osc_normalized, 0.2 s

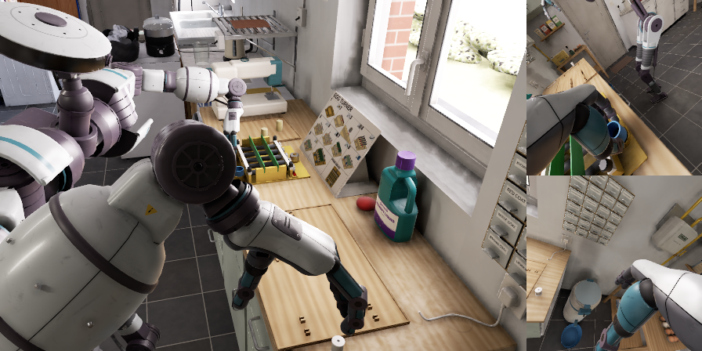R 622 -423 478, 0 0 -100, 100 0 0, 119, tips 21 -14 152, 30 130 154, 6 130 155. L 243 765 59, 0 0 -100, -21 98 0, 31, tips 22 -30 153, 30 -82 155, 5 -81 154. Base. Camera 644 -823 922, -14 84 -52, 99 17 1

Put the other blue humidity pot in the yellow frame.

[0.000, 0.000, 0.000, 0.000, 0.000, 0.000, -1.00, 0.000, 0.000, 0.000, 0.000, 0.000, 0.000, 0.000, 0.000, 0.000, 0.012, 0.004, -0.022, 0.000, 0.000, 0.000, 0.74, 0.000, 0.000, 0.000, 0.000, 0.000, 0.000, 0.000, 0.000, 0.000, 0.000, 0.000, 0.000]
